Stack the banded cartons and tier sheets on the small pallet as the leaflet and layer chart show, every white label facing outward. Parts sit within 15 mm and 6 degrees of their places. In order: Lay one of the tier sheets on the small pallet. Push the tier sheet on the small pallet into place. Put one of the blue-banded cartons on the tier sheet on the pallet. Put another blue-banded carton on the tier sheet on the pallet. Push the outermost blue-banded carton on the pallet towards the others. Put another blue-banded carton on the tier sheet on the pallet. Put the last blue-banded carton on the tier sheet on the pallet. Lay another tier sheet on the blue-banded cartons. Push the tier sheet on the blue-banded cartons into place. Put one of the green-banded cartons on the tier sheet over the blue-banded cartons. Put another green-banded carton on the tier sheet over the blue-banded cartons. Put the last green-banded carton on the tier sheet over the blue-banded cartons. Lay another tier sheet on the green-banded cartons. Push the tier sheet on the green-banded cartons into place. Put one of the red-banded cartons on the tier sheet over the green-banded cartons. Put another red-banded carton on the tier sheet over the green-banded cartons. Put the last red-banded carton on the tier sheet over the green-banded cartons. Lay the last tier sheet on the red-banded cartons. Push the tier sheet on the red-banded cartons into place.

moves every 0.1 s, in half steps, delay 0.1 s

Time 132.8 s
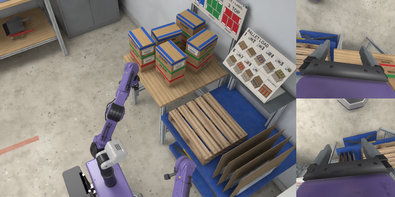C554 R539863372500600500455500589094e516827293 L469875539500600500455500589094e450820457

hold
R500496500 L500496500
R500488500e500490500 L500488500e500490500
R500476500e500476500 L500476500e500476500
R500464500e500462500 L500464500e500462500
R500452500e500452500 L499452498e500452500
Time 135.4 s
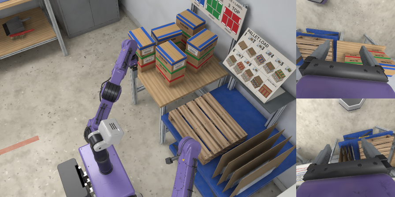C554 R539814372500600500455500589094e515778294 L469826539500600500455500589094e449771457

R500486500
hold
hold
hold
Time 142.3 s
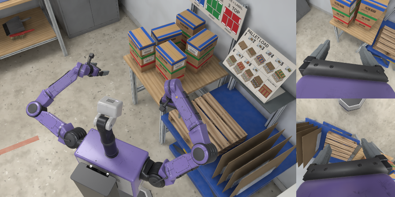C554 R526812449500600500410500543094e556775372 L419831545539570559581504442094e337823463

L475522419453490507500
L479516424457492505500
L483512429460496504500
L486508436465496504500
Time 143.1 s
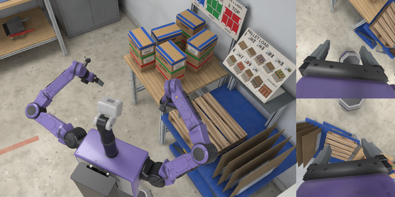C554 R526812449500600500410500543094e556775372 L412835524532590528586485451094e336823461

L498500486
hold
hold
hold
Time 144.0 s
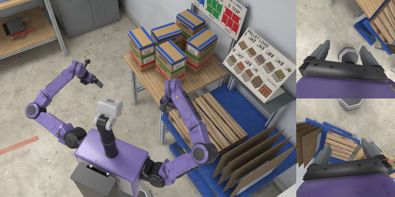C554 R527812449500600501411500545094e556775372 L411836520531592522586482452094e336823461

R534496525512538502500e519518503
R546496533514550503500e526524504
R558496541518560506500e528526504
R570496544520572507500e531532502
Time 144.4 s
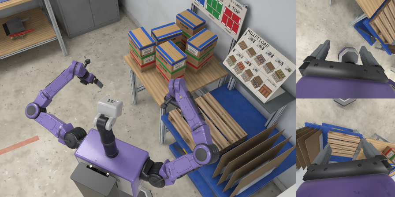C554 R533811454500600508425494566094e560779373 L412835520532592522586482452094e336823461

R583496548524582510500e532536500
R596498549524592512500e534542499
R610500550528602514500e536544498
R623504546529610518500e537548495
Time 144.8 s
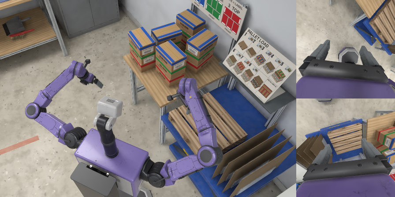C554 R548811462501598522467480592094e565785373 L411836520532592522586482452094e336823461

R636508541531618522500e538552493
R648512534530622526500e537556489
R658518525531626528500e534558488
R666524513532630530500e532558482
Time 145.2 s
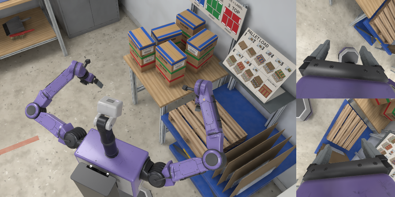C554 R572812468508593535536465586094e571794372 L412836520532592522586482452094e336823461

R671532500532630530500e529558481
R677536487532630530500e526556478
R675542473532628530500e523556477
R672546461534626529500e520552474
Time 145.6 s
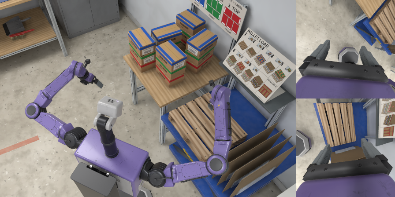C554 R601818467520589541589466530094e576803369 L412835520532592522586482452094e336823461

R663548449533620527500e517552473
R655550440533612523500e514548472 L500500500
R641548433530604520500e510542472
R629546429528596516500e508538473
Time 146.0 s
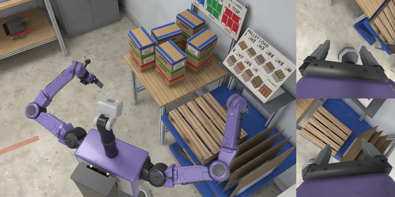C554 R624825459533586540593479470094e578809366 L412835520531592522586482452094e336823461

R612542430525586513500e505532476
R596538434524576510500e503528477
R581534440520564507500e503524481
R563528448515550505500
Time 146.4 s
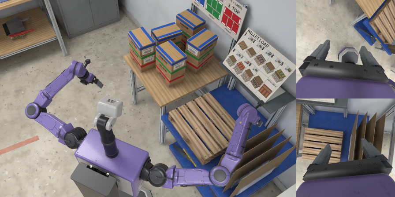C554 R644833447545583533565495424094e579816361 L412836520531592522586482452094e336823461

R546520459512538504500
R530512472507524501500
hold
hold
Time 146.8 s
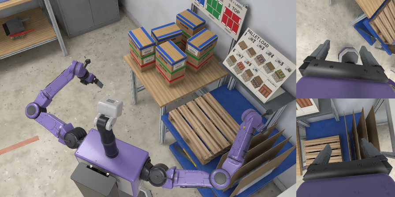C554 R650835441549582529551500414094e579818359 L412835520531592522586482452094e336823461

hold
R500504500500500500497 L500500500500500500495
R499512498500500500486 L500500500500500500478
R497524497
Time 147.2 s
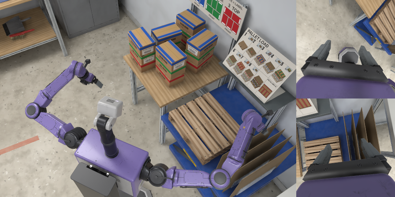C554 R650836441550582529550500413080e579818359 L412836520531592522586482452072e336823461

R497538497500500500485 L500500500500500500475
R494552496
R494562496500500500485 L500500500500500500476
R493570494
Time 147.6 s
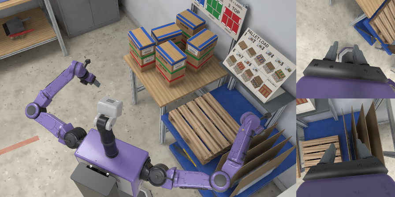C554 R649844440550582529550500413050e579821356 L412836520531592522586482452022e336823461

R494570496500500500489 L500500500500500500486
R494564496
R494554496500500500497 L500500500500500500495
R494540496
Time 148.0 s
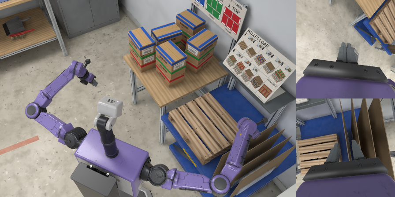C554 R649855440550582528550500413036e579824353 L412836520531592522586482452000e336823461

R497526497
R497512499
R500506500
R500502500
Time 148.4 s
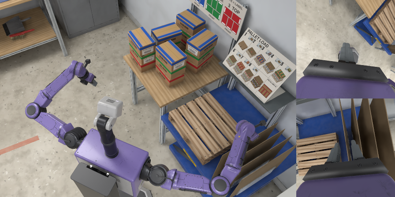C554 R648858439550582529550500413036e578825352 L412836520531592522586482452000e336823461

hold
hold
R500508500
R500522500
R500542500
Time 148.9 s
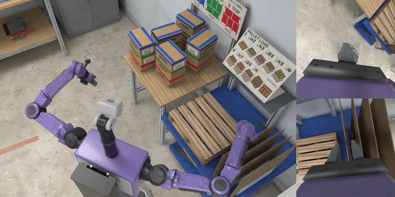C554 R648859439550582529550500413036e578825352 L412836520531592522586482452000e336823461

R500558500
R499568498
R500566500
R499554498
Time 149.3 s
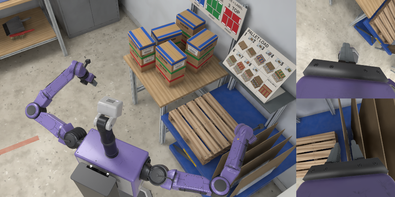C554 R648869439550582528550500413036e578827351 L412836520531592522586482452000e336823461

R500538500
R498522501
hold
hold
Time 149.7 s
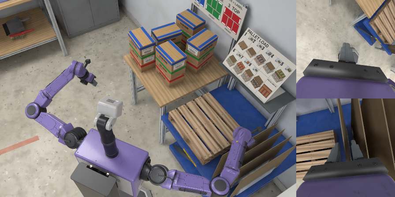C554 R648874439550582529550500413036e578828351 L412836520531592522586482452000e336823461

R500500500500500500476
hold
hold
hold
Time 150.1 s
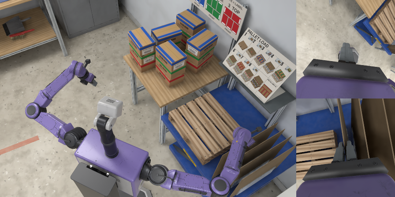C554 R648875439550582529550500413012e578828351 L412836520531592522586482452000e336823461

R499500498500500500488
hold
hold
R500500500
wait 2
R500490500
R500476500
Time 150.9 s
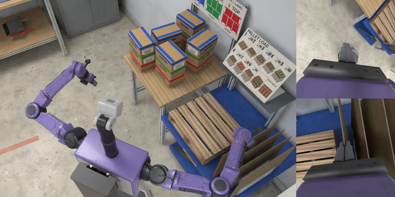C554 R648875439550582529550500413006e578828351 L412836520531592522586482452000e336823461

R500450500
R500426500
R500404500
R500388500
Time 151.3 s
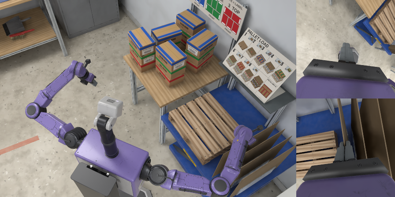C554 R648866439549582528550500413006e578826351 L412836520531592522586482452000e336823461

R498382501
R495380504502498499500
R481386512500494500500
R465392525499486498500
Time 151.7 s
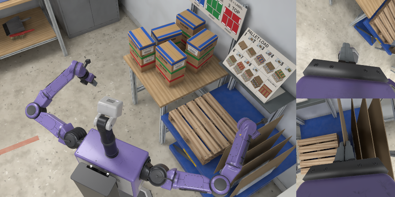C554 R648847440549582529551500414006e579822354 L412836520531592522586482452000e336823461

R438404543499476498500
R418414558498468496500
R403422569498462496500e500476526
R397426571497458497500
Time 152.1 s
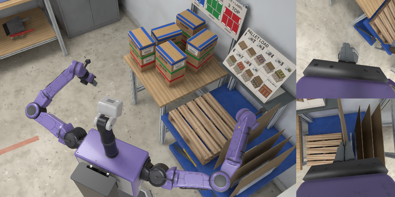C554 R638831447546582535562499421006e579817358 L412836520531592522586482452000e336823461

R393428575497456499500
R393428575497456499500
R393428575498458496500
R394432574498458496500
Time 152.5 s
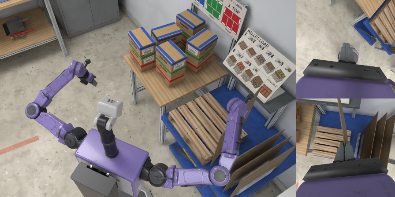C554 R620819459537582543579496439006e578811364 L412836520531592522586482452000e336823461

R401444574497458493500
R412462574495458489500
R425486575495458483500
R438508574493458479500
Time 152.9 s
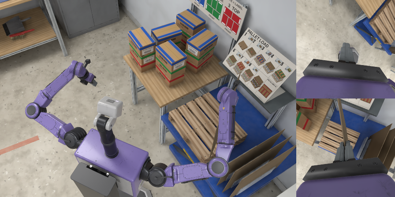C554 R606811470530582549590492457006e577806370 L412836520531592522586482452000e336823461

R444522573494458474500
R448530572493458473500
R449534571495460472500
R452534566497460471500
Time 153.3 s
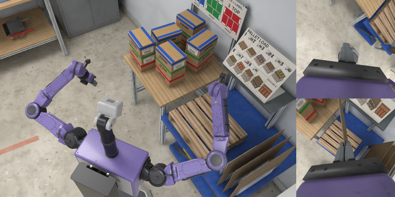C554 R595814484529580553596476484006e575804379 L412836520531592522586482452000e336823461

R455534549500462470500e505518517
R461532527501462467500
R470530495503464466500
R475530471503466466500
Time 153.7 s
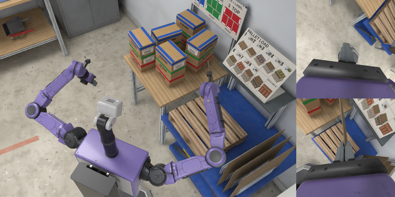C554 R587820492530575559591459505006e576807379 L412836521531592522586482452000e336823461

R478530453505466465500
R481530445506468463500 L499498498
R482528440509468464500
R482532442511470463500
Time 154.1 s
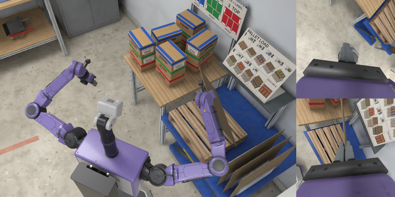C554 R584825485533566568578441520006e579814366 L412836520531592522586482452000e336823461

R480542448511472465500
R476556458513474464500
R472576475514480466500
R466596490515486468500
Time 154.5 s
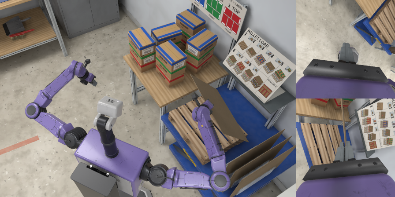C554 R581832477534553578560424526007e579823353 L412835520531592522586482452000e336823461

R463612505515492468500
R457622511515494468500
R457628516515496468500
R457630516516496470500
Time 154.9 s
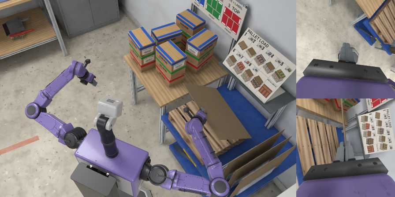C554 R575851477538540583543413522007e579828352 L412835520531592522586482452000e336823461

R457630516516496470500
R457628516517496469500
R457628516517496467500e507536595
R455628517518494466500e503550601
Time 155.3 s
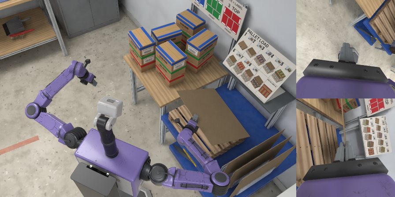C554 R568873480543526587527405515007e581831364 L412835520531592522586482452000e336823461

R455628517517494469500
R457626516518494471500
R460626512517496473500
R465624510514496477500
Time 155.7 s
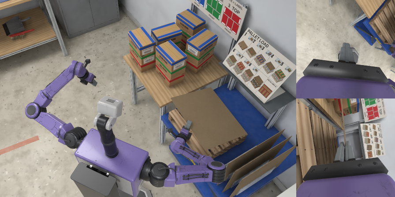C554 R561894483543509590510401505007e579842382 L412835520531592522586482452000e336823461

R475614508508498484500
R486600504504498490500
R494574500
R497552499
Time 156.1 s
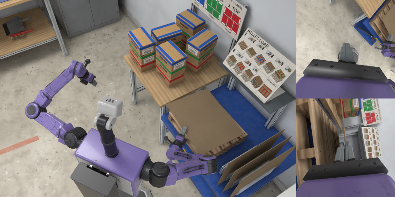C554 R557911484543501591501400500007e574851392 L412836520531592522586482452000e336823461

hold
hold
R500502500
hold
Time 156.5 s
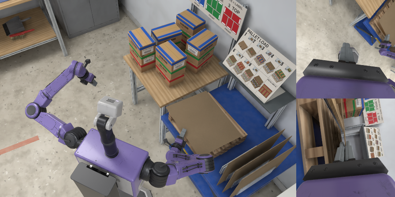C554 R557918484542500591500400500007e572854395 L412835520531592522586482452000e336823461

hold
R501506497
R501516497502498499500
R502534495502496499500e492520501
R500548496e485530506
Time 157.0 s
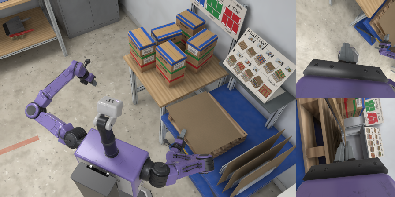C554 R557921484541500591500400500007e571856395 L412835520531592522586482452000e336823461

R502558495
R501560497
R499554498
R498542501
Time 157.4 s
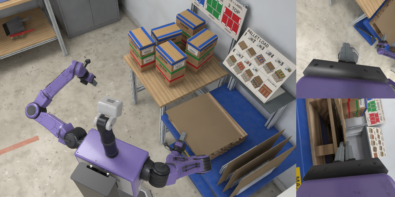C554 R557930483541499591500400499007e567862397 L412835520531592522586482452000e336823461

R499530498
R500518500500500500517
hold
hold
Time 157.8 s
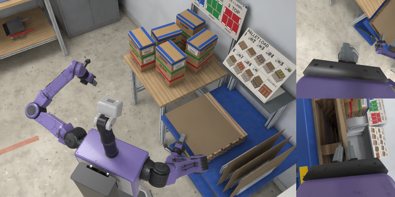C554 R557934483541500591500400500023e565864399 L412835520531592522586482452000e336823461

hold
R499500498
R492500497
R482500492
R466500486
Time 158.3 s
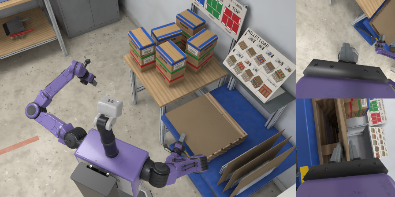C554 R556934483541500591500400500024e565864399 L412835520531592522586482452000e336823461

R455500480
R455500480
R463500485
R479500491
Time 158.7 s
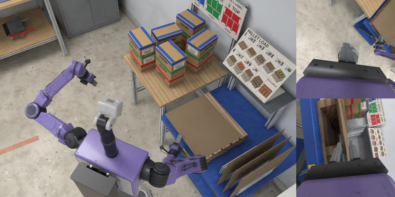C554 R549934480541500591500400500024e564866399 L411835520531592522586482452000e336823461

hold
R497500499
hold
hold
R500500500500500500476
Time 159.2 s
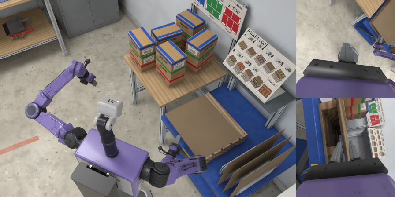C554 R548934479541500591500400500024e564866399 L412835520531592522586482452000e336823461

hold
hold
hold
R501498502
R503494503
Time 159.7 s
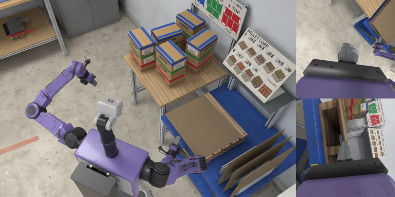C554 R548934479541500591500400500000e564866399 L412835520531592522586482452000e336823461

R510494509
R521494513
R527496519
R533498521
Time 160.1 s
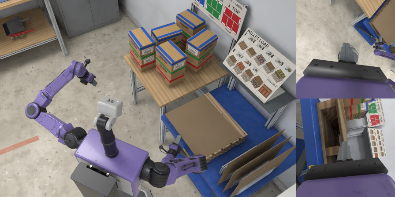C554 R550933481541500591500400500000e565865399 L412835520531592522586482452000e336823461

R533498523e505494496
R535500522
R532500519
R524500516
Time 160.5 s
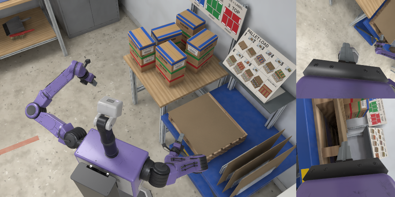C554 R556933485541500591500400500000e565864399 L412835520531592522586482452000e336823461

R515500511
hold
hold
hold
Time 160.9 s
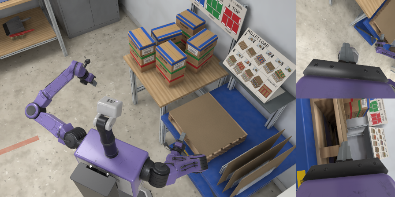C554 R557933486540500591500400500000e565864399 L411835520532592522586482452000e336823461

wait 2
R500494500
R492484497
R483462490500500500500
R474440485
R473412483
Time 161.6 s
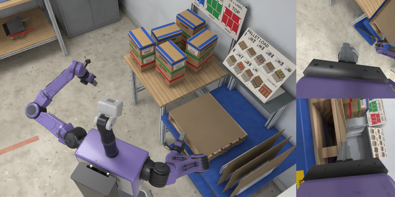C554 R555929485541500591500400500000e567861398 L412836520531592522586482452000e336823461

R480388489
R489372494e544436454
R495362498
R497358499
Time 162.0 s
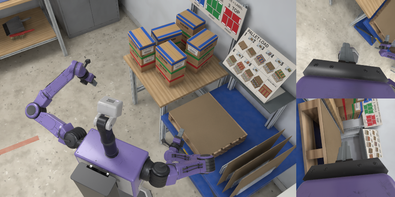C554 R552909483541501591500400501000e574851391 L412836520531592522586482452000e336823461

R500356500
R500356500
R500356500
R500356500
